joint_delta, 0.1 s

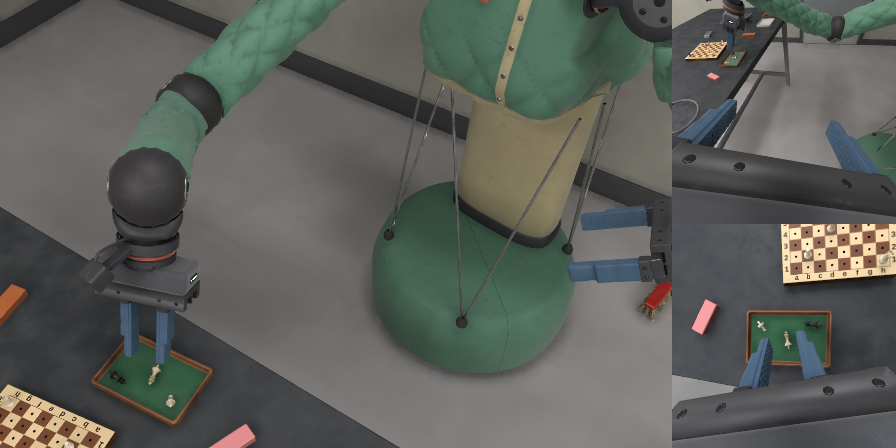R joints 60 15 -44 89 -136 96 21, 933 4 64, 40 20 -89, 44 -90 0, 31. L joints 10 41 25 133 103 -89 138, 544 358 175, 36 -83 -43, -92 -25 -29, 110. Torso joints 507. Camera 1140 474 804, -51 -43 -74, -64 77 0

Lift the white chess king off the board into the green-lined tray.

R502516514551499508516530 L501501500500500500501500 T499
